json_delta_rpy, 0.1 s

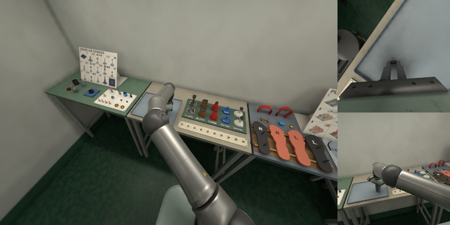R 561 398 18, -10 11 -99, 72 69 0, 15. Base. Camera 7 176 706, 63 22 -75, 33 -94 0

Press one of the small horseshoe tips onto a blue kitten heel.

{"arm": {"grip": 0.00}}
